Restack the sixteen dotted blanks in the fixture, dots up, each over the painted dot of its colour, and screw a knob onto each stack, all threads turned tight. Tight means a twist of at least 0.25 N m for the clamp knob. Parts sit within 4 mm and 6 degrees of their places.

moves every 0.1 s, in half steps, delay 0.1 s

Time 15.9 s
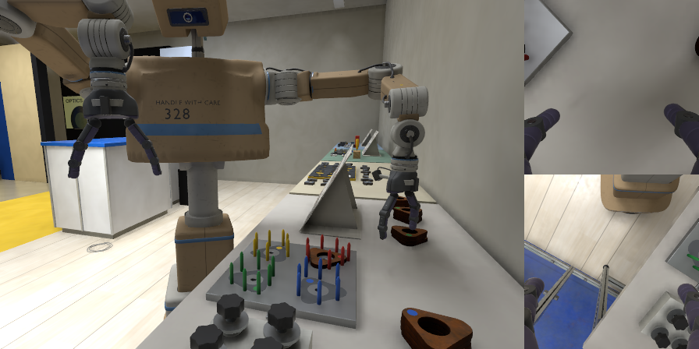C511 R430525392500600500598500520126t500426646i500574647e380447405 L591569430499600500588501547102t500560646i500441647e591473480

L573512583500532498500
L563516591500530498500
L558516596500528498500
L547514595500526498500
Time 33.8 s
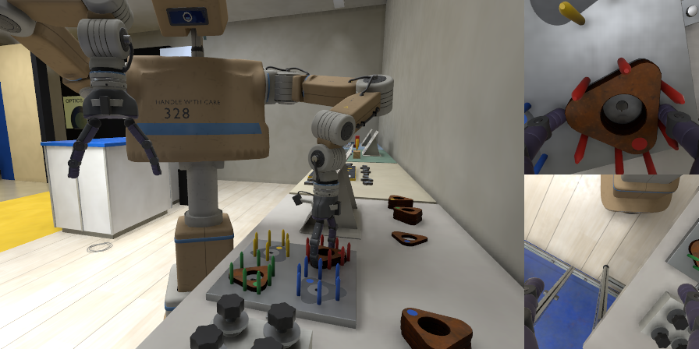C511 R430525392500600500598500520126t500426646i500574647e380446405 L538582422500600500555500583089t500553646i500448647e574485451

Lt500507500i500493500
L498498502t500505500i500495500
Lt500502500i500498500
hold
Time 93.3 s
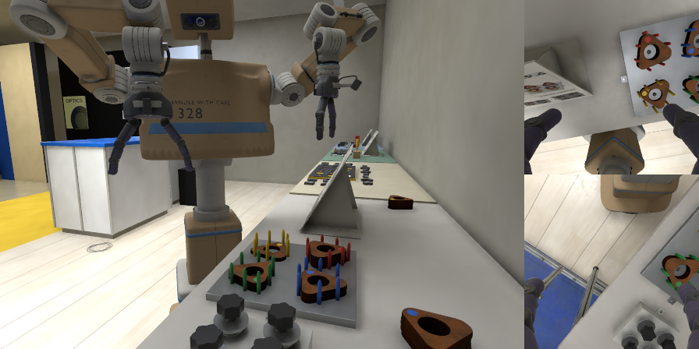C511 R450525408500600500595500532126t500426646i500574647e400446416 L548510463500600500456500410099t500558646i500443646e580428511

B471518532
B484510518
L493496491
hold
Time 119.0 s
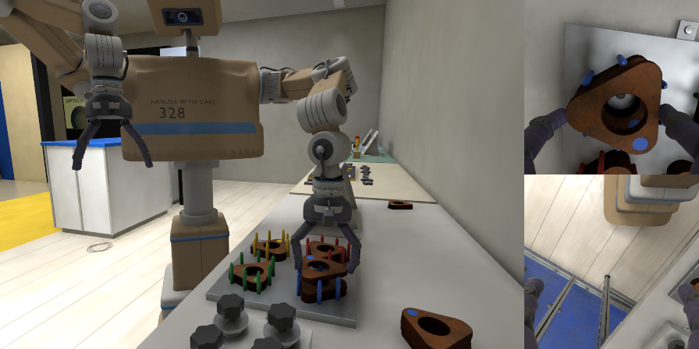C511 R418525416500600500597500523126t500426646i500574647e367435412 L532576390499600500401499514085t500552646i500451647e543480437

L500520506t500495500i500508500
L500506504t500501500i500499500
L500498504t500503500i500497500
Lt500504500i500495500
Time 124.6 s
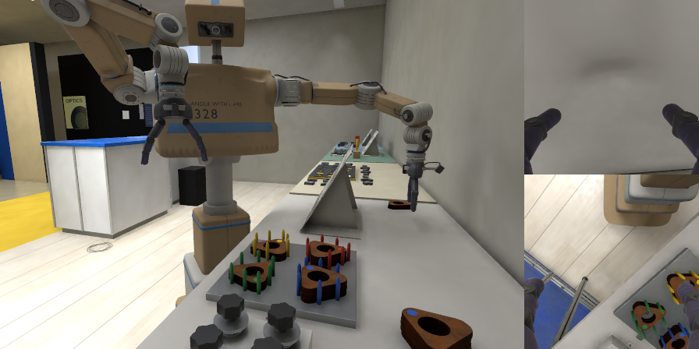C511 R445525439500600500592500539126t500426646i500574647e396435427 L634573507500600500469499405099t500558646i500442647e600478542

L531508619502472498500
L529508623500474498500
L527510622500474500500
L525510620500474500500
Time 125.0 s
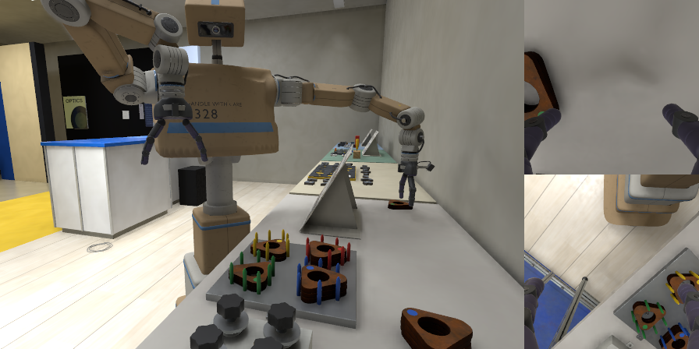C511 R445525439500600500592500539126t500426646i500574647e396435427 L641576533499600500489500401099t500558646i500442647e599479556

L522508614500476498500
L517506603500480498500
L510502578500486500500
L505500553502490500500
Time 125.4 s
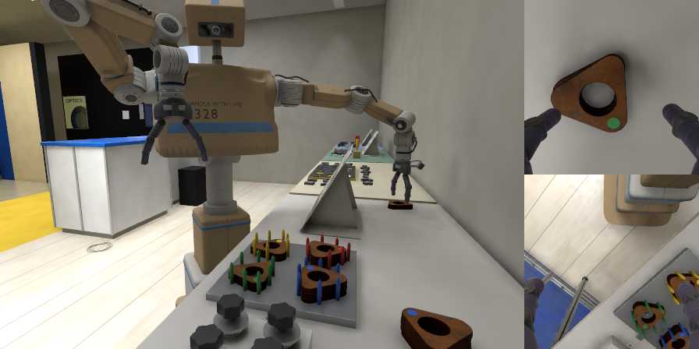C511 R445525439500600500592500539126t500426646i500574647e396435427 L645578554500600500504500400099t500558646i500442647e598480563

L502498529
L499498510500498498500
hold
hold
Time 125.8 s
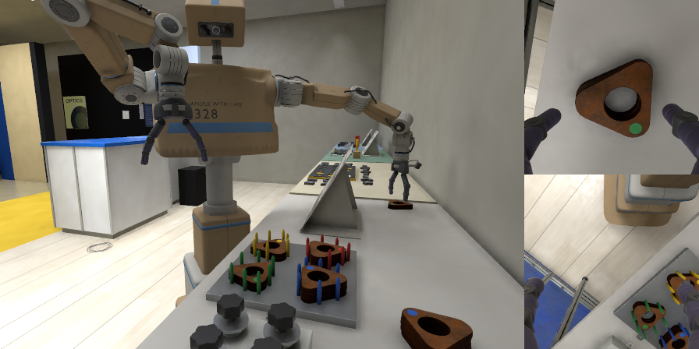C511 R445525439500600500592500539126t500426646i500574647e396435427 L646578557500600500506500400099t500558646i500442647e597480564

L496496500500500500500
hold
L496504500
L494518499
L492528499500502500500
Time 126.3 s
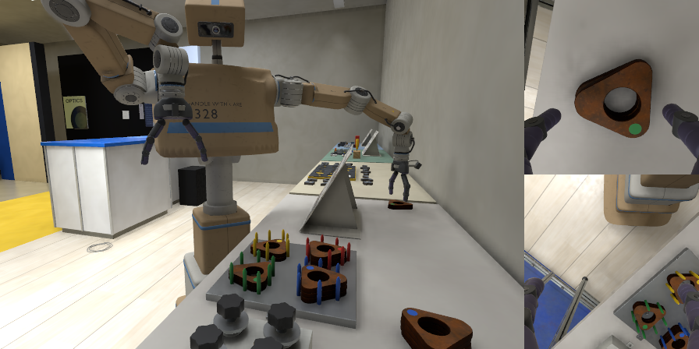C511 R445525439500600500592500540126t500426646i500574647e396435427 L646580557500600500506500400099t500558646i500442647e598481563

L494530499
L496522501t500487500i500511500
L498510502i500512500
L498502502t500489500i500512500
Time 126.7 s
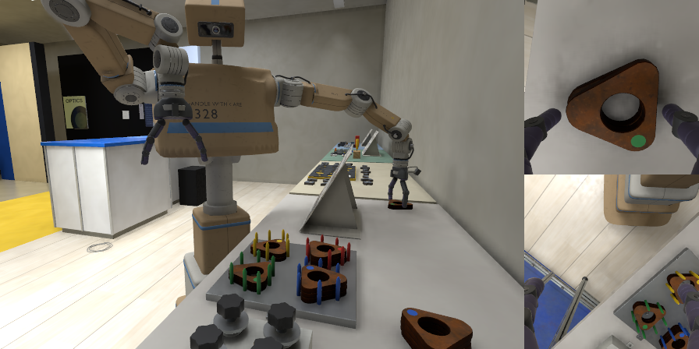C511 R446525439500600500592500540126t500426646i500574647e396435427 L645586557500600500505500400090t500553646i500447647e598483560

Lt500501500i500504500
Lt500494500i500515500
Lt500485500i500526499
Lt500482499i500527498
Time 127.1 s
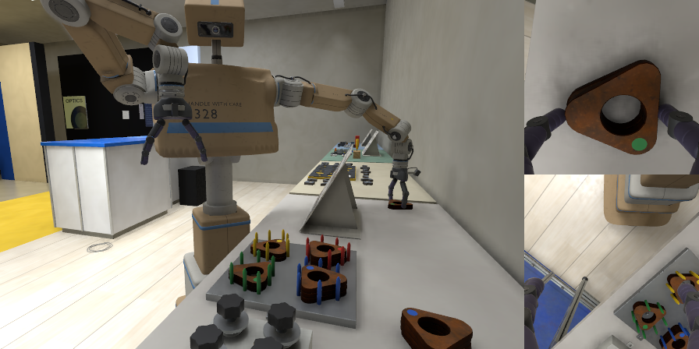C511 R445525439500600500592500540126t500426646i500574647e396435427 L645586557500600500505500400087t500552646i500449646e598483560

L495488491500498500500t500478499i500530497
L492470481
L488460454500494500500
L478464421500488500500
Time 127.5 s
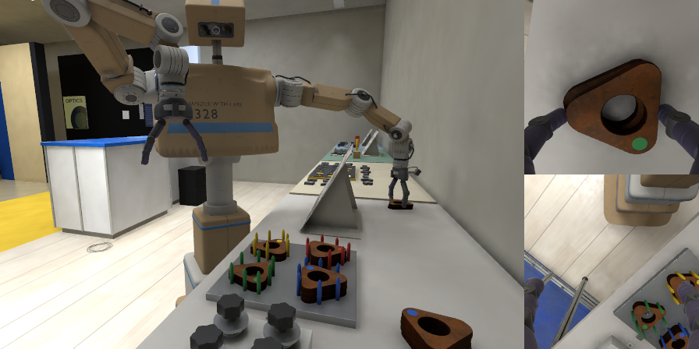C511 R446525439500600500592500540126t500426646i500574647e396435427 L645583554500600500507500400085t500551646i500450647e598481562

L471474394500484500500
L468480383500482500500
L469484381500480500500
L465484379500478500500
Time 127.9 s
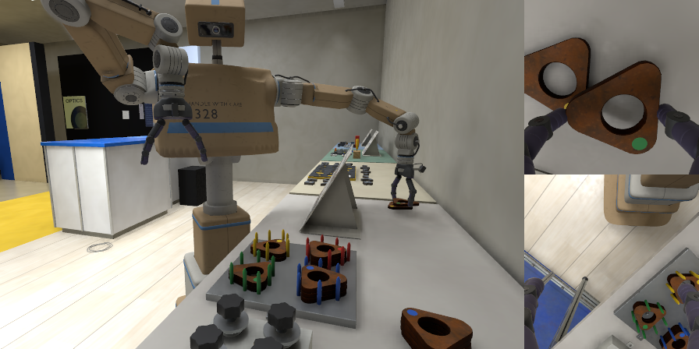C511 R445525439500600500592500539126t500426646i500574647e396435427 L639579532500600500519500402085t500551646i500450647e599480554

L462482382500478500500
L460482384498480500500
L456482382498480500500
L456482388500478500500
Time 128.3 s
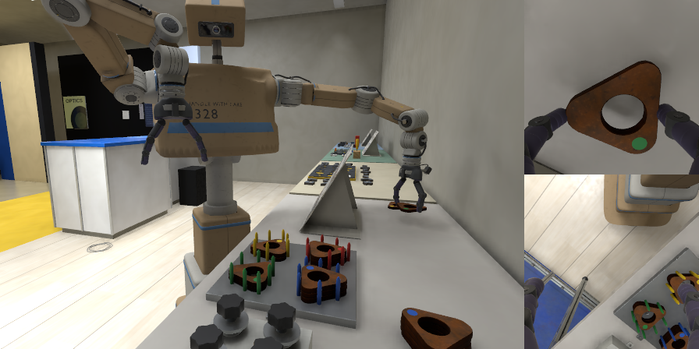C511 R445525439500600500592500540126t500426646i500574647e396435427 L632576506500600500534500406085t500551646i500450647e600481540

L452480387500476502500
L449480389498476500500
L443480390498476500500
L439482394500476500500
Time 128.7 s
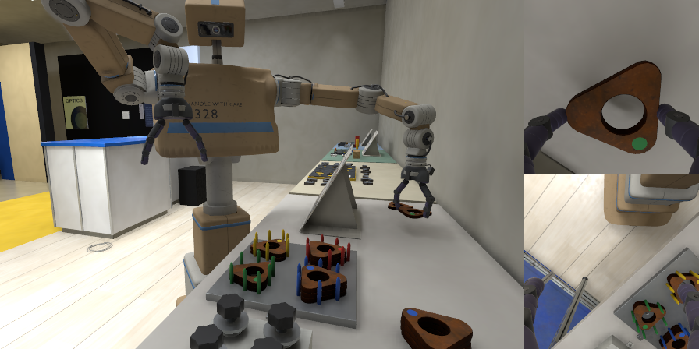C511 R446525439500600500592500540126t500426646i500574647e396435427 L622574482500600500550500413085t500551646i500450647e597482522

L436482397500474500500e462496401
L432482397500472500500e450492399
L429482404498472498500e449490411
L421482407498472498500e441496412
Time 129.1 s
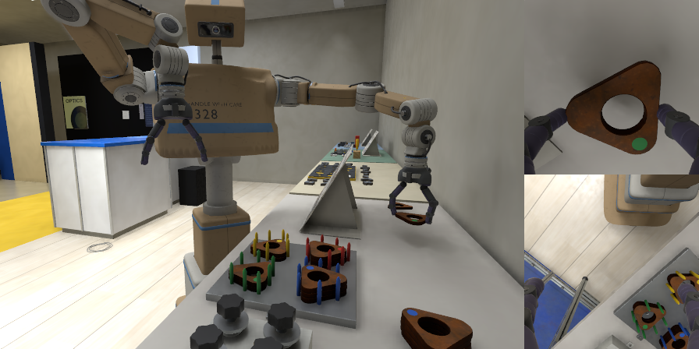C511 R445525439500600500592500540126t500426646i500574647e396435427 L609571460499600500566501425085t500551646i500450647e588481503

L416482415498470500500e434502415
L413484423500468500500e427502420
L404484428500468500500e426496428
L401484435500468498500e425494438
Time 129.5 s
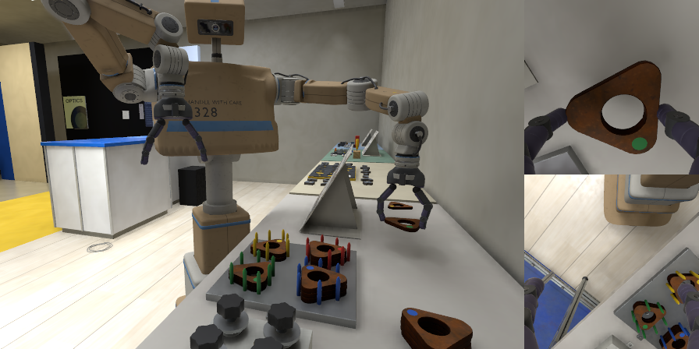C511 R445525439500600500592500540126t500426646i500574647e396435427 L592569442499600500581501441085t500551646i500450647e574480488

L392484444498466498500e430494447
L391488456498466500500e437498458
L387492468500466502500e442498466
L382496477500466500500e447496471
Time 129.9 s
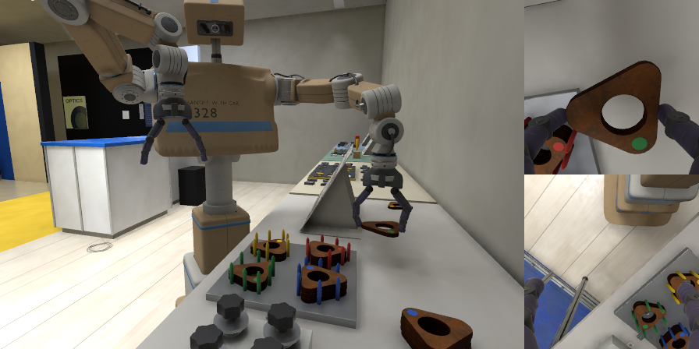C511 R445525439500600500592500540126t500426646i500574647e396435427 L570567430500600500593500463085t500551646i500450647e561479479

L382494489500466500500e457496476
L381494499498468500500e462494481
L386498508500470502500e462494481
L395498515500472502500e466490486
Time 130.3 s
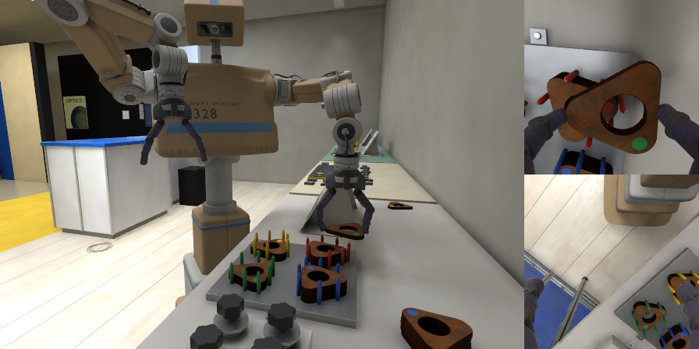C511 R445525439500600500592500540126t500426646i500574647e396434427 L544567427500600500599500486085t500551646i500450647e553477476

L417498518500476500500e469494488
L440494515500484500500e473492491
L462496511500490502500e483492494
L485496508
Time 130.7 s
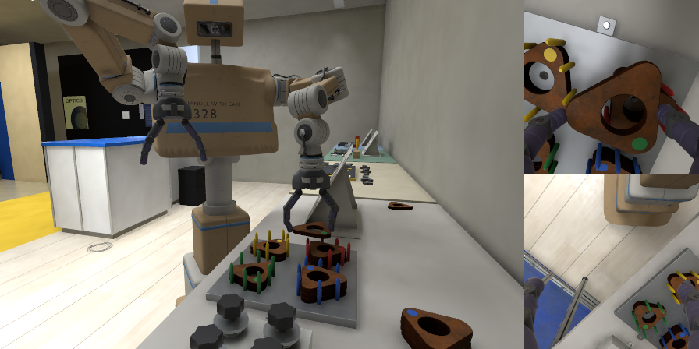C511 R445525439500600500592500540126t500426646i500574647e396435427 L528568429500600500600500501085t500551646i500450647e549476474

hold
hold
hold
hold
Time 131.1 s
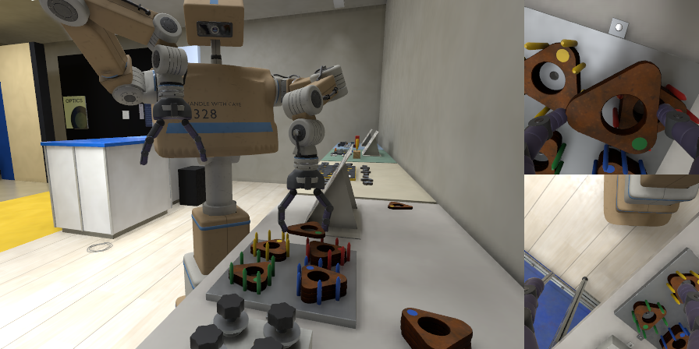C511 R445525439500600500592500540126t500426646i500574647e396435427 L527568430500600500600500502085t500551646i500450647e549476474

hold
L501494504
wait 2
L502496502
hold
B500500499
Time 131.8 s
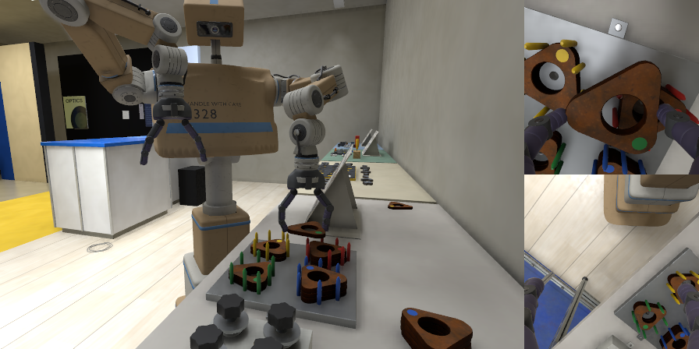C511 R445525439500600500592500540126t500426646i500574647e396435427 L528568429500600500600500503085t500551646i500450647e549476474

B503497490
B507491473
B511485456
B515481444
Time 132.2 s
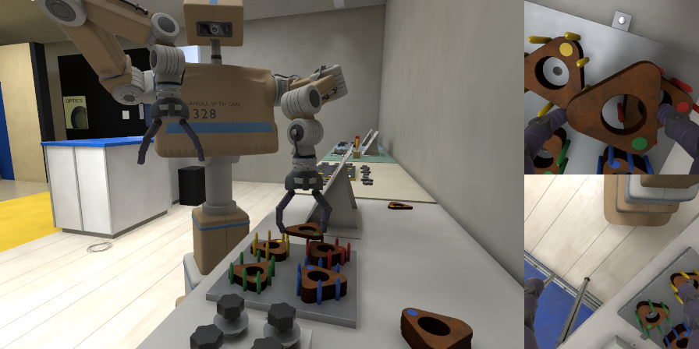C511 R440525438499600500594501535126t500426646i500574647e387435428 L522568424499600499600501497085t500551646i500450647e543476464

B516480440
B515481442
B512484451
B508489468
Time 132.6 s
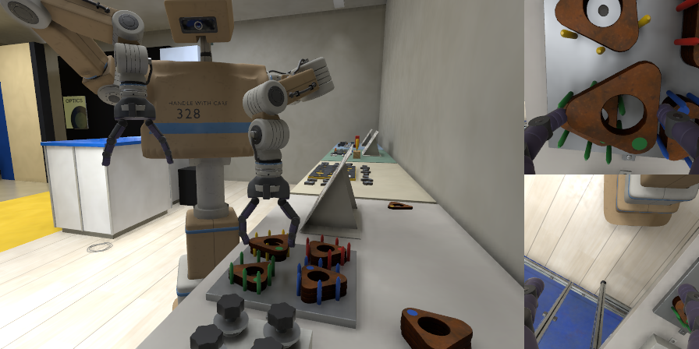C511 R420525433500600500598500519126t500426646i500574647e368435433 L498568405500600500598500480085t500551646i500450647e528476443

L507494509500498500500
hold
hold
hold
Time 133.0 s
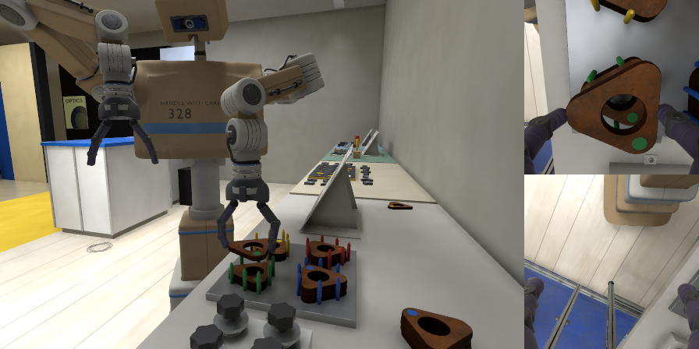C511 R416525433500600500599500515126t500426646i500574647e366434434 L493568403500600500597500477085t500551646i500450647e526476440

hold
hold
hold
hold
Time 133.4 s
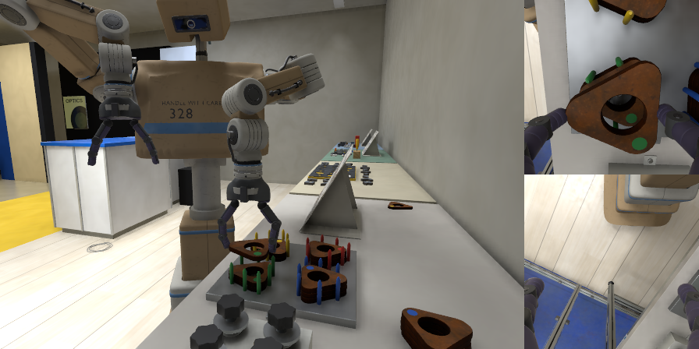C511 R415525433500600500599500515126t500426646i500574647e365435434 L493568402500600500597500477085t500551646i500450647e525476440

L503498504
L500508500
L498522498
L498530500
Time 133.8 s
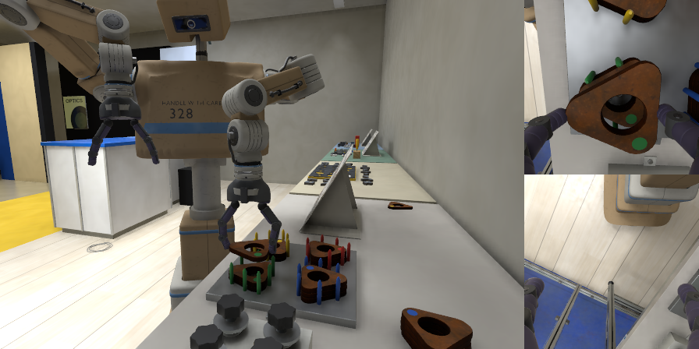C511 R416525433500600500599500515126t500426646i500574647e365435434 L493569402500600500597500478085t500551646i500450647e524478440

L500532502
L502530502
L503530504t500484499i500523498
L501518504t500495500i500508500
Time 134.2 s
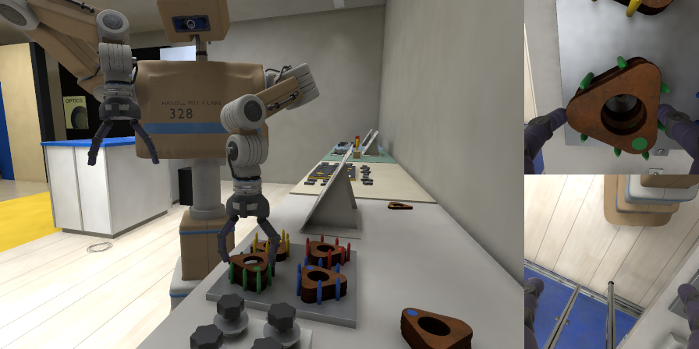C511 R416525433500600500599500515126t500426646i500574647e365435434 L493577402500600501597500477085t500551646i500450647e521483441

L501506504t500501500i500499500
Lt500503500i500497500
Lt500505500i500495500
Lt500506500i500493500
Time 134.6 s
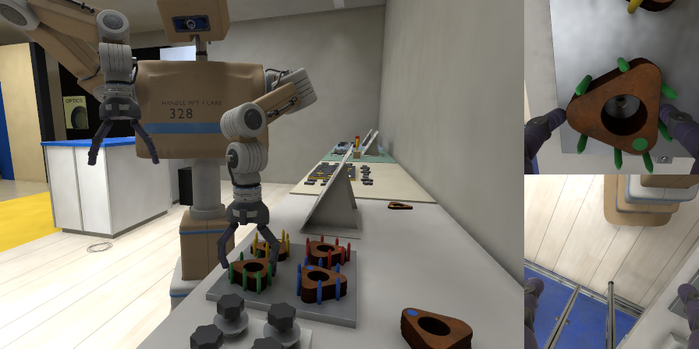C511 R416525433500600500599500515126t500426646i500574647e365435434 L493579402500600500597500477091t500555646i500447647e521484441

Li500495500
Lt500502500
L503494504
L503474504t500499500
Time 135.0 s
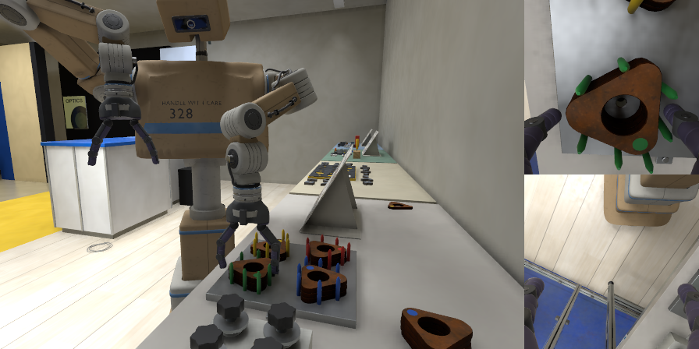C511 R416525433500600500599500515126t500426646i500574647e365435434 L493579402500600500597500477100t500559646i500442647e521484441

L503454504
L503448504
L501456504
L501472504
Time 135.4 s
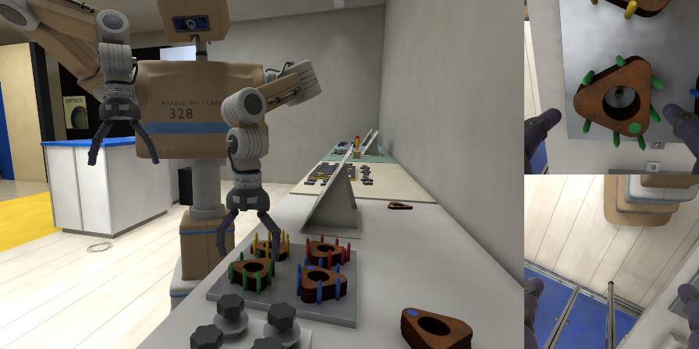C511 R416525433500600500599500515126t500426646i500574647e365435434 L493570402500600500597500477099t500558646i500442647e524478440

hold
hold
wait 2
B500500501
B496505511
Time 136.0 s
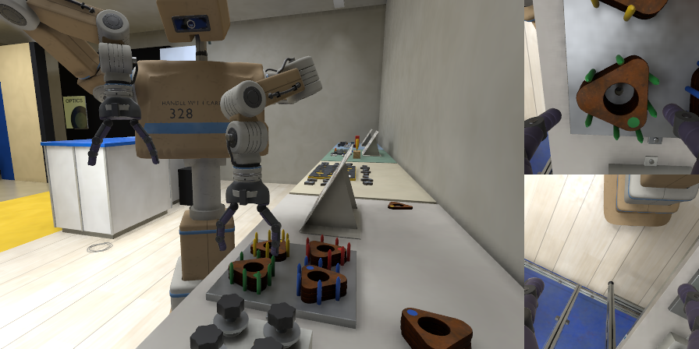C511 R416525433500600500599500515126t500426646i500574647e365435434 L493569402500600500597500477099t500558646i500442647e524477440

B488512528
B481519544
B478522551
B480521549
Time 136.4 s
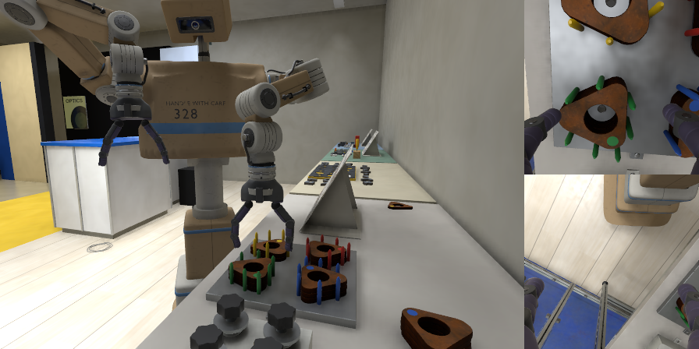C511 R427525436500600500597500524126t500426646i500574647e381434433 L507569412500600500599500487099t500558646i500442647e538477457

B485515536
B492508518
hold
hold
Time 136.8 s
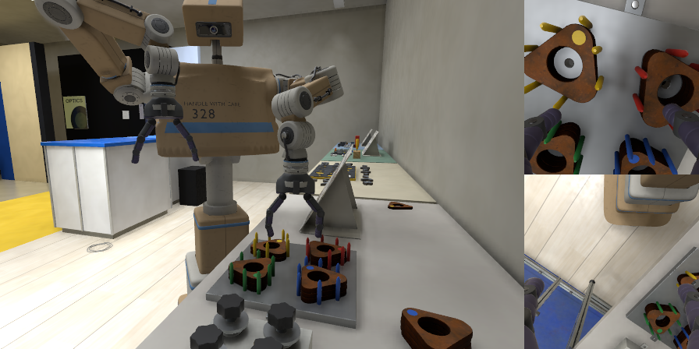C511 R439525441500600500595500532126t500426646i500574647e388435432 L520569424499600500600501495099t500558646i500442647e542477466

hold
hold
hold
hold
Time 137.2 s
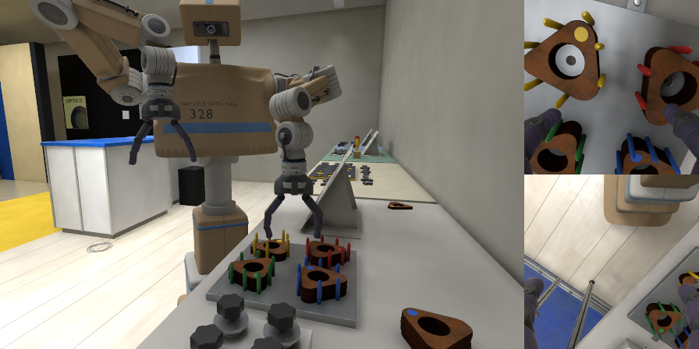C511 R438525440500600500595500532126t500426646i500574647e388435432 L519569423500600500600500495099t500558646i500442647e543477467

hold
hold
hold
hold
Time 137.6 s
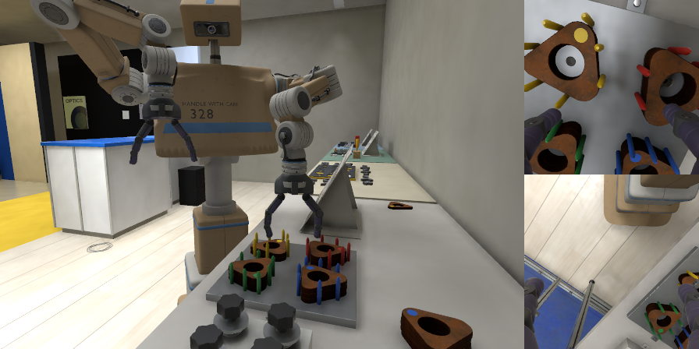C511 R438525440500600500595500532126t500426646i500574647e388435432 L519569423500600500600500495099t500558646i500442647e543477466

L520482501500502500500t500501500i500499500
L544472496500504500500
L581478489500506500500
L607492488500508500500
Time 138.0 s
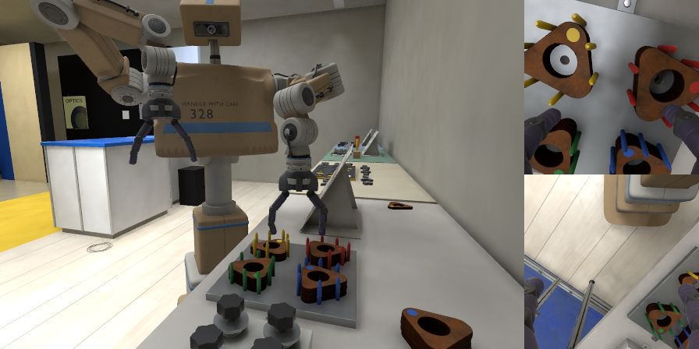C511 R438525440500600500595500532126t500426646i500574647e388435432 L525566422500600500600500493101t500559646i500442647e547475467

L622498497500510500500
L626500505500510500500
L627500517498510500500
L623502527498510500500
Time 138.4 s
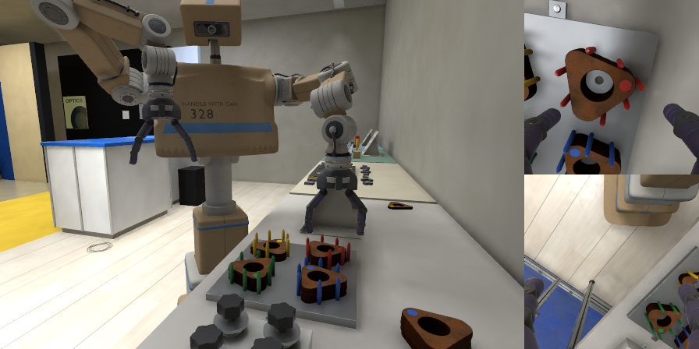C511 R438525440500600500595500532126t500426646i500574647e388435432 L551566421499600501599501486101t500559646i500442647e559474472

L618502541500510498500
L614504549500510498500
L610504561500510500500
L603506570500510500500
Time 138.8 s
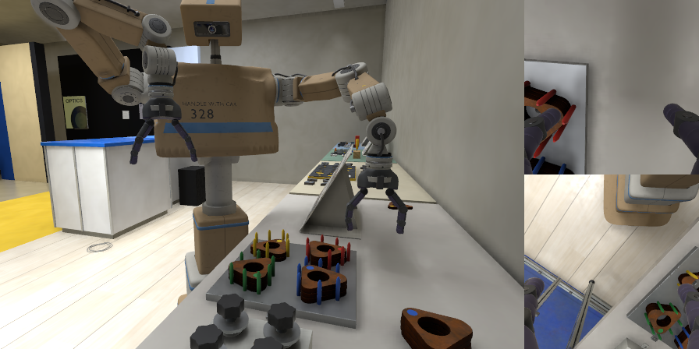C511 R438525440500600500595500532126t500426646i500574647e388435432 L576567429500600500598500478101t500559646i500442647e573474480

L599506580500510500500
L593508586500510500500
L586508592500508500500
L580508595500508498500e553510574
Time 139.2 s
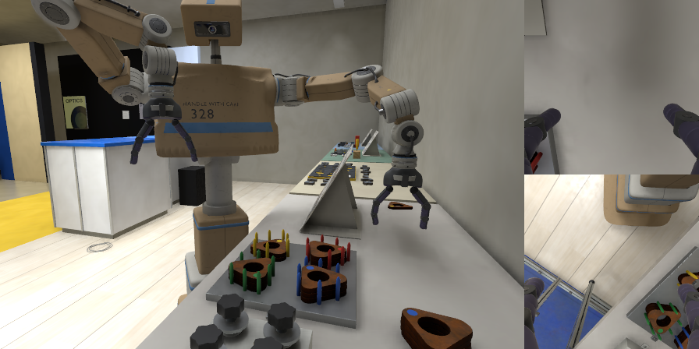C511 R438525440500600500595500532126t500426646i500574647e388435432 L597569445499600500596501471101t500559646i500442647e588473495

L574508599500508498500
L570508605500508500500
L566508609500508500500
L562508609502508500500
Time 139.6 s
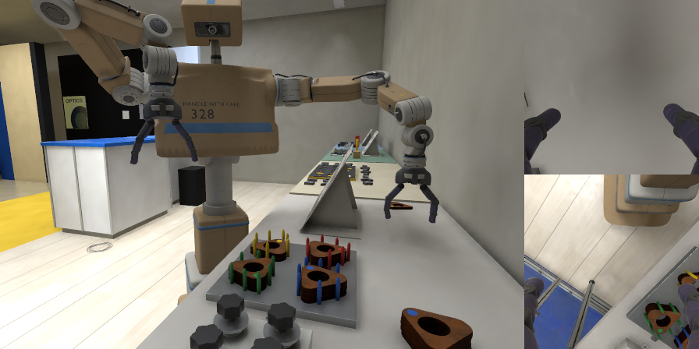C511 R439525441500600500595500532126t500426646i500574647e388435432 L613572466500600499594500466101t500559646i500442647e597474513

L557508612502508500500
L553508612500508500500e517518583
L549508614500506498500
L549508618500506498500
